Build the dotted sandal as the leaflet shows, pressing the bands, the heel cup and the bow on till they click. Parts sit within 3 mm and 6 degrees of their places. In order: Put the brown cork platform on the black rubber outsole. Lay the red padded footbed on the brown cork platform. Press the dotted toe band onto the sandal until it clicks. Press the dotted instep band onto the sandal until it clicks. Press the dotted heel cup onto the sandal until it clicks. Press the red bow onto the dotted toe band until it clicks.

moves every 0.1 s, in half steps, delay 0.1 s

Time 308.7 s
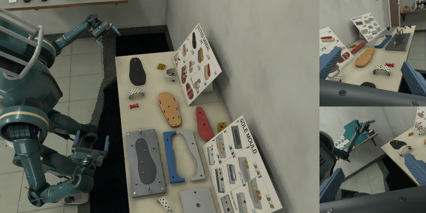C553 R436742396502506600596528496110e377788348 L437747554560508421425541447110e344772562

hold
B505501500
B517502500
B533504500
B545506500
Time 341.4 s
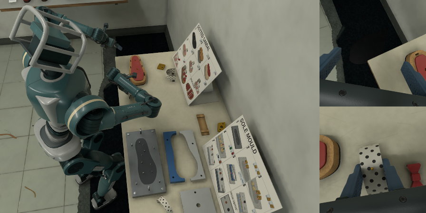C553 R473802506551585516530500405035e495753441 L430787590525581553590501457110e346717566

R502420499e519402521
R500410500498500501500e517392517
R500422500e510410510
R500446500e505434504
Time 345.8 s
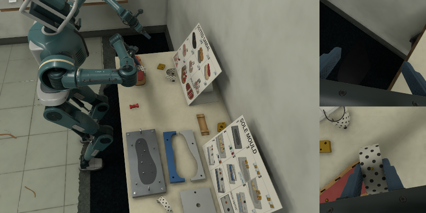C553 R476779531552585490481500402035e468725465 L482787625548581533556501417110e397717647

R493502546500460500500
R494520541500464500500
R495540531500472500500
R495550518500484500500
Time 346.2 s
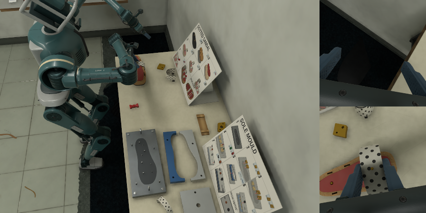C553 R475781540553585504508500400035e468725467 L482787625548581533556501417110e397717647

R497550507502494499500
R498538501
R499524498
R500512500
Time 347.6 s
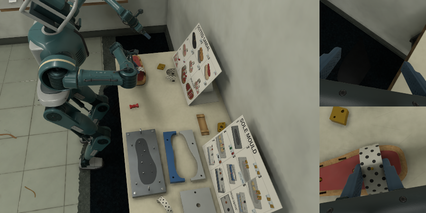C553 R475795543553585508515500401035e467732468 L482787625548581533556501417110e397717647

R500512500
R500512500498502501500
R500510500
R500510500500500500500
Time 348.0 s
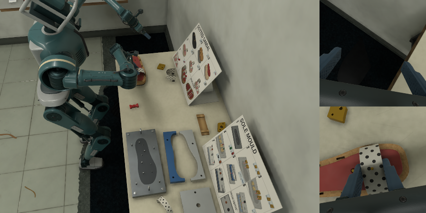C553 R475797543552585507515500401035e467734469 L482787625548581533556501417110e397717647

R500512500
R500516500
R500520500
R500500500
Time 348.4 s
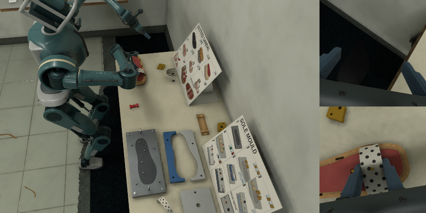C553 R475798543553585508514500401035e467735469 L482786625548581533556501417110e397717647

hold
hold
R500502500
hold
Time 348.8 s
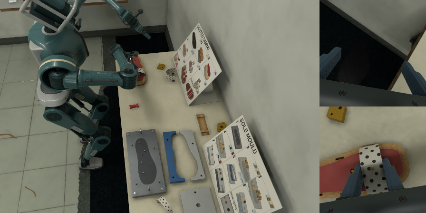C553 R475798543553585508515500401035e467735469 L482787625548581533556501417110e397717647

hold
R500502500500500503523
hold
hold
R500498500500500500500
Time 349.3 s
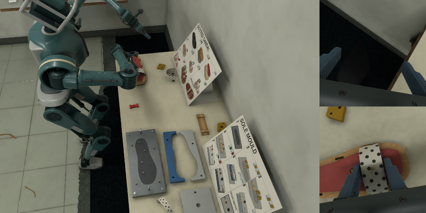C553 R475798543552585508515500401045e467735469 L482787625548581533556501417110e397717647

hold
hold
R500492497
R503468493
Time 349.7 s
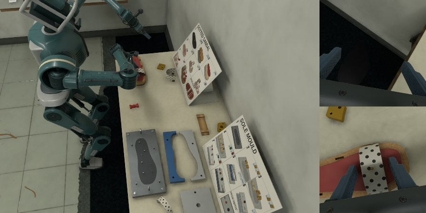C553 R475798543552585508515500401058e467735469 L482787625548581533556501417110e397717647

R506450477500504500490
R512450443499508498500
R518460414499512498500
R522476399502516499500
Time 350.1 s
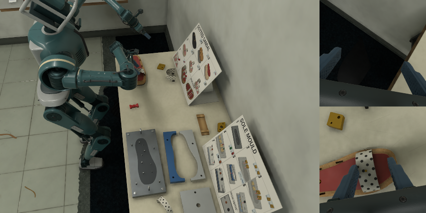C553 R476789536553585506512500401049e468730463 L482787625548581533556500417110e397717647

R522490392500516500500e488486403
R522496392499516498500e482482405
R524496391499516498500
R524496391499516498500
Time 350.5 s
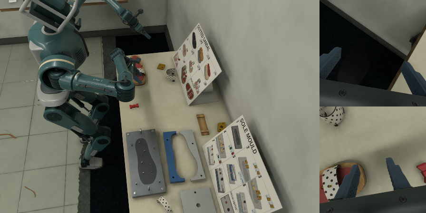C553 R481785513554584500500500400048e466726441 L482787625548581533556500417110e397717647

R522496392499516498500
R522496392499516498500e450490408
R522494392499516498500e444488412
R520496393499516498500e436492415
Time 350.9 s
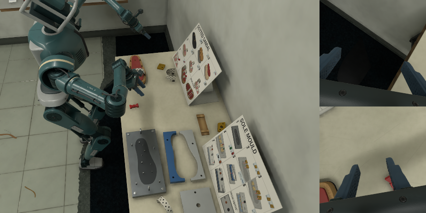C553 R486784489555583494488500401048e456724419 L482786625548581533556500417110e397717647

R520496393499516498500e432496423
R522494392499516498500e426496429
R524496391499516498500e424498436
R522496392499516498500e425500445
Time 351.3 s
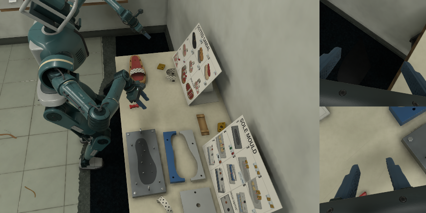C553 R490783465554583487476500403048e441723402 L482787625548581533556500417110e397717647

R522494392499518498500
R522494392499518498500
R521496390499516498500
R521496390499516498500
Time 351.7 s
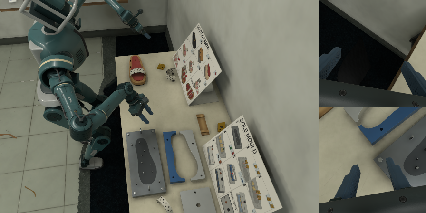C553 R495782441553582480464500407048e425723391 L482787625548581533556500417110e397717647

R522494392499516498500
R522494392499516498500
R522496392499516498500
R522496392499516498500
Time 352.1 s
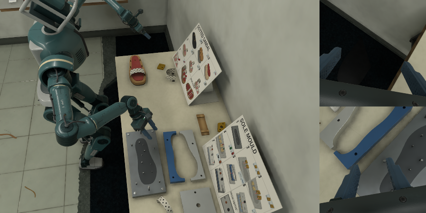C553 R500781417551582473453500412048e413724386 L482787625548581533556500417110e397717647

R522496392497516500500
R522494392497516500500
R520494393499516498500
R519494391499516498500
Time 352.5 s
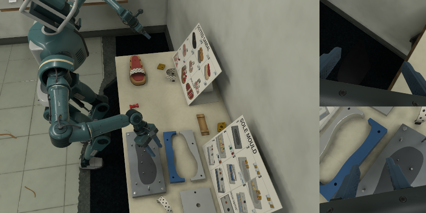C553 R504780393548581466443499418048e409724385 L482787625548581533556501417110e397717647

R521494390499516498500
R522496392499516498500
R522494392498516497500
R520494393496516498500
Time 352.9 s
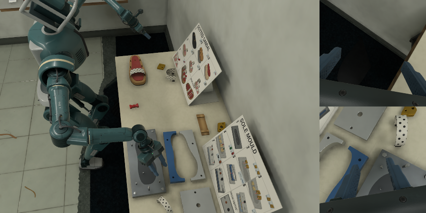C553 R509779368544581460433500426048e410724385 L482787625548581533556501417110e397717647

R520498396497516500500e541494513 Le499500498
R522506402499514498500e550494516
R519510416499512498500e550500519
R511520449e536504516
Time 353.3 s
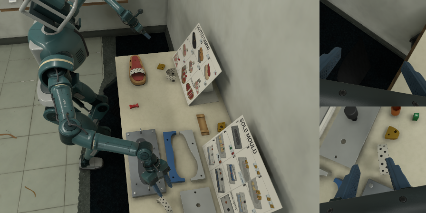C553 R513779345540580455425500434048e419723388 L482786625548581533556501417110e397717647

R505520479497502500500
R502512496
hold
hold
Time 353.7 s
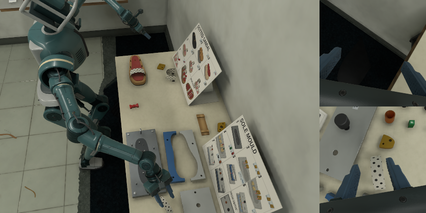C553 R514782338539579453423500436048e424724390 L482787625548581533556501417110e397717647

hold
hold
R497514500502506499500
R495528496502510499500
R495536496500508500500
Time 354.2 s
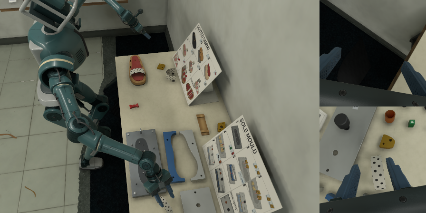C553 R514783338538579452422500438048e424725391 L482787625548581533556501417110e397717647

R496538498500506500500
R499538498
R500534500
R500526500
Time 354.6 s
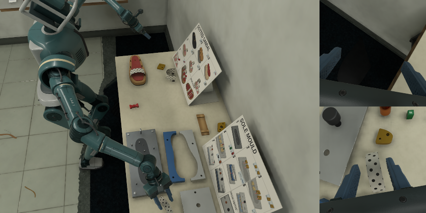C553 R513792338536579451419501441048e427727392 L482787625548581533556501417110e397717647

R500516500
R500508500
R500502500
hold
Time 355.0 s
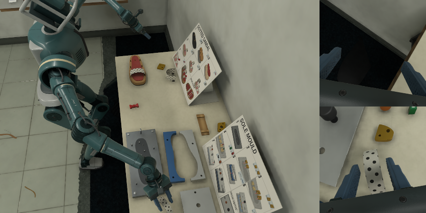C553 R513796337536579451419501441048e428728393 L482787625548581533556501417110e397717647

hold
R500500500500500500470
hold
hold
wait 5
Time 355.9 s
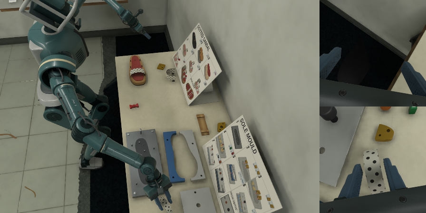C553 R513796338536579451419500441035e428728393 L482787625548581533556501417110e397717647

hold
hold
hold
R500500500500500500490
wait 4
R500472500
R501442502
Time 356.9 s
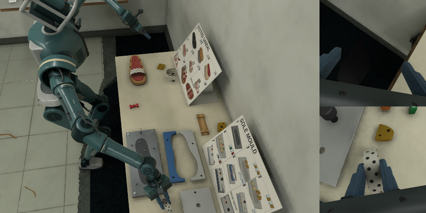C553 R513796338536579451419500441025e428728393 L482787625548581533556501417110e397717647

R501416509
R500406522499498498500
R503420549499494498500
R505444577500490500500
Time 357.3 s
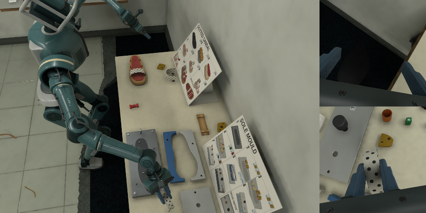C553 R513779340537579451419501441025e423724390 L482787625548581533556501417110e397717647

R507470597498488501500
R506488606500488500500
R505498609501488502500
R503502610501488502500
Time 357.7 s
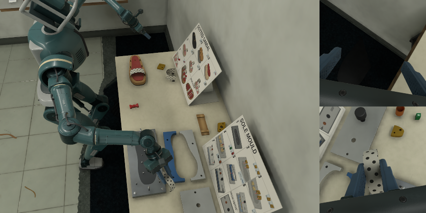C553 R515771360541578453425501434025e417723388 L482787625548581533556501417110e397717647

R505502609501488502500
R503500610501488502500
R501500609501486502500e515490507 Le499500498
R495500608500486500500
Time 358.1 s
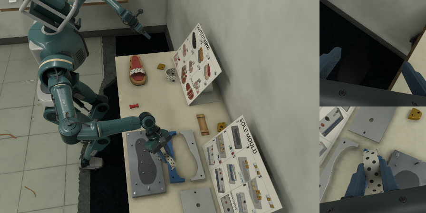C553 R516771384544579457431500428025e419723388 L482787625548581533556501417110e397717647

R491498606502486499500
R487502607501486502500
R484502606501484502500
R480500607500484500500
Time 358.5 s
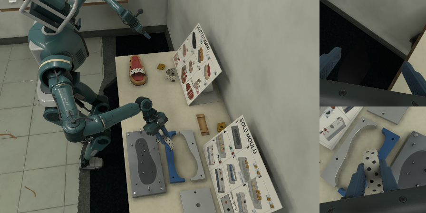C553 R514770407549579463439500421025e423721390 L482787625548581533556501417110e397717647

R476500605500484500500
R472502603501484502500e533492519
R468502601503484500500e530488518
R463502601502484499500
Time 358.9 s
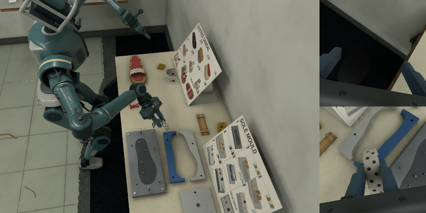C553 R509771431553579469449500414025e429720393 L482787625548581533556501417110e397717647

R459502599500484500500
R458502600501484502500
R458502600501484502500
R459502599500484500500
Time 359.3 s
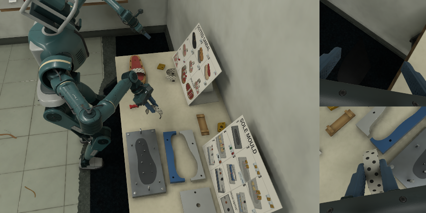C553 R500771453557579476460501408025e438719399 L482786625548581533556501417110e397718647

R461502601500482500500e558492555
R463502601500482500500e559488564
R466502602501484502500e559492574
R468502601501484502500e555498579
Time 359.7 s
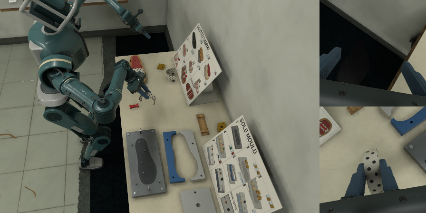C553 R492771476560579483473500404025e450717411 L482786625548581533556500417110e398717647

R469500602500484500500e552498585
R470502604500484500500e548498596
R474502606500484500500
R476500605500484500500
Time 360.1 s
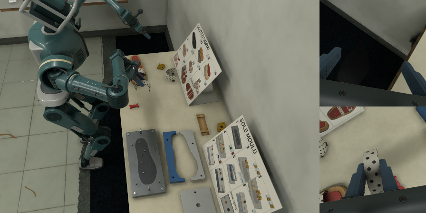C553 R485772498561579490484500401025e462717431 L482787625548581533556501417110e398717647

R476500605500484500500
R477500606502484499500e517502598
R478500608503484500500e509500596
R480500607501484502500e502500594
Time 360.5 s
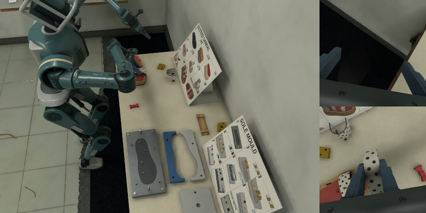C553 R479772522561579497496500400025e468718453 L482787625548581533556501417110e398717647

R481500606500486500500
R480502604502486499500
R479516600502484499500
R483532587500486500500
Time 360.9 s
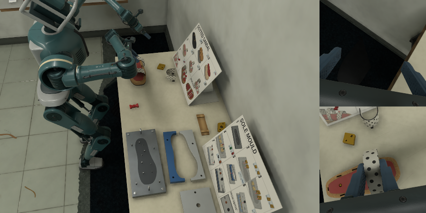C553 R475772545561579504507500400025e467719474 L482787625548581533556501417110e398717647

R487548558500492500500
R493556532503494500500
R498548511
R500532503
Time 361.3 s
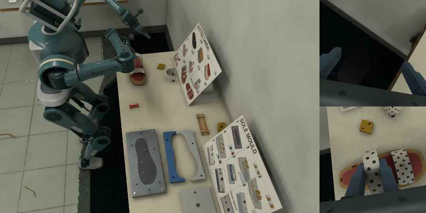C553 R472782559561579508514500401025e464725486 L482787625548581533556501417110e398717647

R500516500
hold
hold
hold
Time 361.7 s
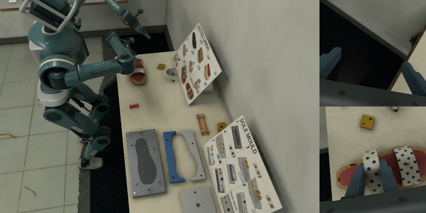C553 R472786560560579509514501401025e464727486 L482787625548581533556501417110e398717647

hold
R501504502
R502508503
R501510502498500501500
R500510500
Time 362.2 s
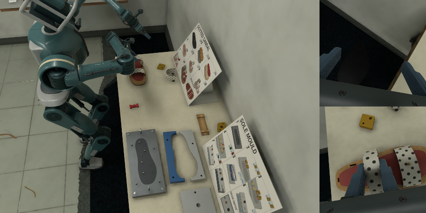C553 R472787560560579509514500401025e464727486 L482787625548581533556501417110e397717647

R498510501
R498510501
R500512500
R500512500
